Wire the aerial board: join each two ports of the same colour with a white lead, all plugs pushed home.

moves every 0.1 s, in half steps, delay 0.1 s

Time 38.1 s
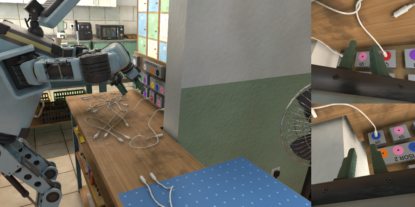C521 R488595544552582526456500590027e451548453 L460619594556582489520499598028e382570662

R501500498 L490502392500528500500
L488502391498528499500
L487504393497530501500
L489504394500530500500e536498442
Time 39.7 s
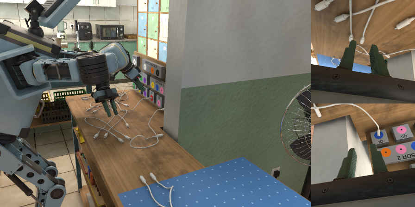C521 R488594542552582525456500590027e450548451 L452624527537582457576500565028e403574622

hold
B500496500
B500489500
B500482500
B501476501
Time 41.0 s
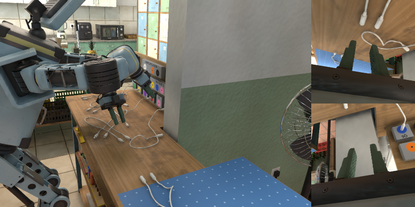C521 R500594519551582526456500590027e463548428 L465624503538582457576500565028e415574599

hold
hold
hold
hold
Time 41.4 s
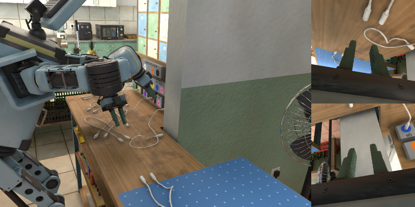C521 R501594516551582526456500590027e464548425 L466624500538582457576500565028e416574596

hold
hold
hold
hold
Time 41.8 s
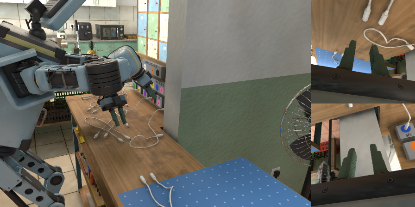C521 R501594516551582526456500590027e464548425 L466624501538582457576500565028e416574596

R499506483500494500500
R498512466500486500500
R498514458500476500500
R496514457500466500500
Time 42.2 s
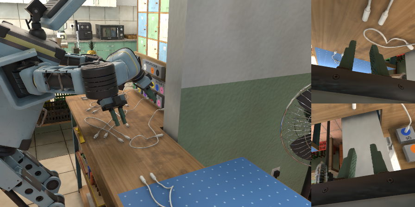C521 R501596512549582529449500586027e462550421 L466624501538582457576500565028e416574596

R494516454500464500500
R494520449500464500500
R494522442500464500500
R495522436500464500500
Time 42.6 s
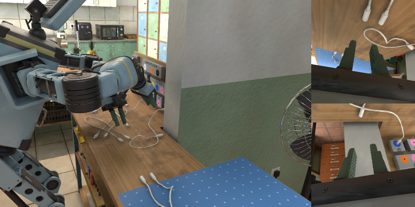C521 R500600501540582541428500569027e452555407 L466624501538582457576500565028e416574596

R495524433500464500500
R494524430500464500500
R492526426500462500500
R493528425499462497500
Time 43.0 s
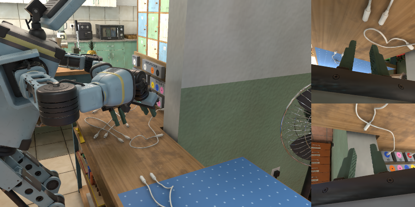C521 R499605486527582551412499548027e440560396 L466624501538582457576500565028e416574596

R492530422499464497500
R492530422498464499500
R492530422500462500500
R492532422500462500500
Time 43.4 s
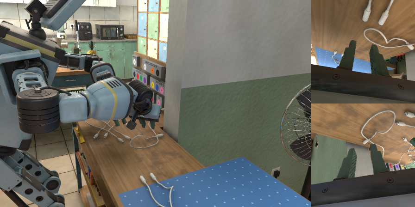C521 R497611469513582556402500522027e430562390 L466624501538582457576500565028e416574596

R493532425498464499500
R493532427498464499500
R492532429498462499500
R493534432498462499500
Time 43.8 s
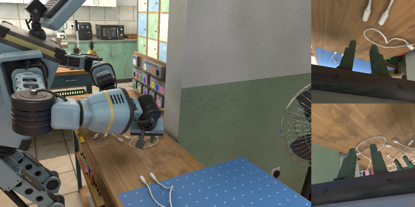C521 R495618453497582558400500495027e427563389 L466624501538582457576500565028e416574596

R494534437498464499500
R492534441500464500500
R492540441500464500500
R494544442498468499500
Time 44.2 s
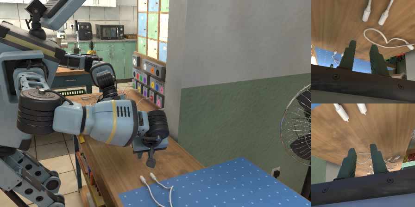C521 R494625439481581555405500468027e430563390 L466624501538582457576500565028e416574596

R497546456498480499500
R498542473
R500526486
hold
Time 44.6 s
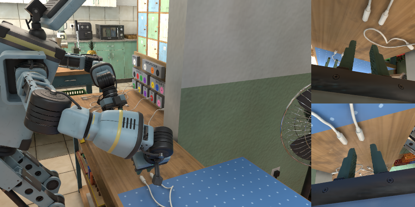C521 R493635430475582552410500456027e434564393 L466624501538582457576500565028e416574596

hold
hold
hold
R501516506500498500500 L497530501500502500500
R503530511 L496560500
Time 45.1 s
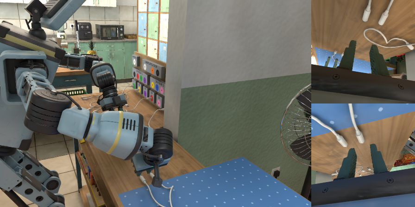C521 R493635430475582552410501456027e434564393 L466624501538582457576500565028e416574596

R502524508 L497574501500504500500
R502510501 L496568500
R500514500 L497554501
R500522500 L498536499e498514496
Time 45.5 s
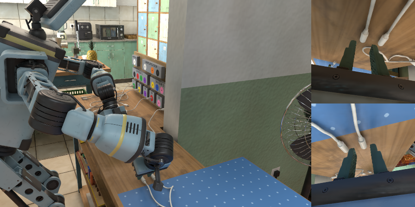C521 R493640432475582552410500455027e436564394 L465639501536582456577500563028e414582595

R500520500 L500522500
R500512500 L500512500
R500504500
R500502500
